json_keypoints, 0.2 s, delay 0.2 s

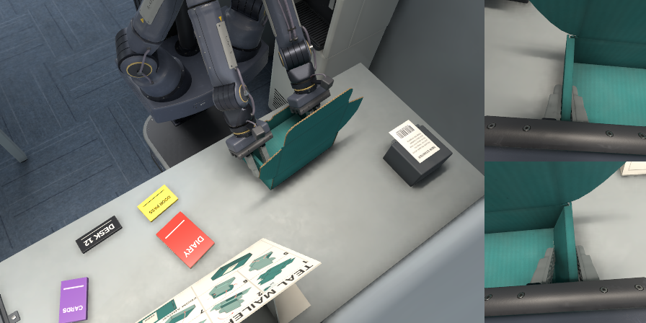R 510 -98 790, 59 3 -81, 3 -100 -1, 30. L 496 118 788, 61 2 -79, 3 -100 0, 9. Base. Camera 856 -425 1689, -39 29 -88, 59 81 1
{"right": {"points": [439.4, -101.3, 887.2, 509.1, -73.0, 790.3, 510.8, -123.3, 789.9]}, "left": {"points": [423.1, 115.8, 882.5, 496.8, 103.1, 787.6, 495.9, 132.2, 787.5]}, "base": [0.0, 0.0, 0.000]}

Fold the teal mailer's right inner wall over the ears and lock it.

{"right": {"points": [440.4, -103.4, 887.3, 510.8, -90.8, 790.4, 511.4, -111.1, 790.4]}, "left": {"points": [422.1, 116.0, 878.5, 497.5, 108.6, 784.9, 496.8, 128.6, 784.9]}, "base": [-0.1, 0.0, 0.000]}
